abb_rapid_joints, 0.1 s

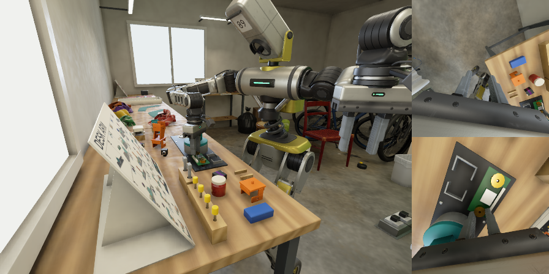R joints 72 41 -83 119 -104 92 -36, 361 -126 43, 0 1 -100, 92 40 1, 23. L joints 143 86 -125 117 -78 105 63, 329 391 209, 0 0 -100, 53 -85 0, 38. Torso joints 381. Base. Camera 796 471 352, -60 -73 -32, -77 64 -1
T_ROB_R: MoveAbsJ [72.3,41.2,-82.9,119.3,-104.0,91.9,-36.3], vmax, fine, tool0;
T_ROB_R: g_MoveTo 22.7;
T_ROB_L: MoveAbsJ [143.3,85.7,-124.6,116.6,-78.1,105.3,63.4], vmax, fine, tool0;
T_ROB_L: g_MoveTo 37.9;
Set_torso [381.3];
Set_base [0.0,0.0,0.0];

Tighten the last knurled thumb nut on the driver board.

T_ROB_R: MoveAbsJ [70.9,41.1,-81.6,119.7,-104.6,93.0,-13.5], vmax, fine, tool0;
T_ROB_R: g_MoveTo 16.8;
T_ROB_L: MoveAbsJ [143.3,85.7,-124.6,116.6,-78.2,105.2,63.4], vmax, fine, tool0;
